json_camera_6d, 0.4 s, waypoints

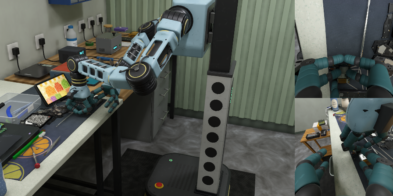R -201 33 1342, -43 76 -49, -85 -15 51, 80, tips 19 -48 131, 19 48 131, -19 48 131, -19 -48 131. L -279 69 1329, -3 93 36, -96 -13 25, 0, tips 19 7 108, 19 -7 108, -19 -13 109, -19 13 109. Camera 1363, 1 -91 -41
{"right": {"position": [-0.201, 0.033, 1.342], "rotation": [-0.312, -0.633, -0.709, -0.849, -0.149, 0.506], "gripper": 0.080, "thumb": [0.019, -0.048, 0.131], "index": [0.019, 0.048, 0.131], "middle": [-0.019, 0.048, 0.131], "ring": [-0.019, -0.048, 0.131]}, "left": {"position": [-0.279, 0.069, 1.329], "rotation": [-0.279, 0.337, -0.899, -0.960, -0.130, 0.249], "gripper": 0.000, "thumb": [0.019, 0.007, 0.108], "index": [0.019, -0.007, 0.108], "middle": [-0.019, -0.013, 0.109], "ring": [-0.019, 0.013, 0.109]}}

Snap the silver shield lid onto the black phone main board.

{"right": {"position": [-0.201, 0.033, 1.343], "rotation": [-0.317, -0.630, -0.709, -0.851, -0.142, 0.506], "gripper": 0.080, "thumb": [0.019, -0.048, 0.131], "index": [0.019, 0.049, 0.131], "middle": [-0.019, 0.050, 0.131], "ring": [-0.019, -0.048, 0.131]}, "left": {"position": [-0.279, 0.071, 1.330], "rotation": [-0.279, 0.339, -0.899, -0.960, -0.131, 0.249], "gripper": 0.000, "thumb": [0.019, 0.006, 0.108], "index": [0.019, -0.006, 0.108], "middle": [-0.019, -0.010, 0.108], "ring": [-0.019, 0.010, 0.107]}}
